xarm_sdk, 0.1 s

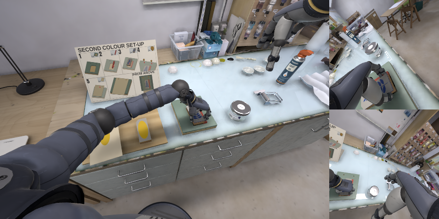R 537 -151 422, 0 0 -100, 100 0 0, 96, tips 15 -12 123, 21 106 124, 4 106 125, -13 107 122, -28 104 102. L 560 -36 52, -6 -3 -100, -47 88 0, 50, tips 16 -14 125, 23 -80 126, 6 -79 126, -11 -43 56, -22 -41 51. Base. Camera 124 20 619, 61 16 -77, 26 -97 0
right.set_servo_cartesian([536.5, -150.6, 422.3, 180.0, 0.0, 90.0])
right.set_gripper_position(850)
right.move_thumb(14.9, -12.0, 123.1)
right.move_index(21.1, 105.6, 124.2)
right.move_middle(3.9, 106.3, 125.3)
right.move_ring(-12.5, 106.7, 121.6)
right.move_little(-28.2, 104.4, 102.2)
left.set_servo_cartesian([559.5, -35.9, 52.4, 179.8, -3.8, -152.1])
left.set_gripper_position(445)
left.move_thumb(15.5, -14.1, 124.6)
left.move_index(23.5, -79.6, 125.6)
left.move_middle(6.4, -79.3, 125.6)
left.move_ring(-10.5, -42.6, 55.9)
left.move_little(-22.0, -41.4, 50.7)
base.move(0.0, 0.0, 0.0)

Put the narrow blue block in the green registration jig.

right.set_servo_cartesian([536.9, -150.5, 422.2, 180.0, 0.0, 90.0])
left.set_servo_cartesian([560.0, -35.9, 52.2, 179.8, -3.8, -152.2])
left.set_gripper_position(478)
left.move_thumb(15.5, -12.2, 124.1)
left.move_index(23.5, -82.6, 125.5)
left.move_middle(6.4, -82.4, 125.6)
left.move_ring(-9.9, -42.0, 55.7)
left.move_little(-21.5, -41.4, 50.7)
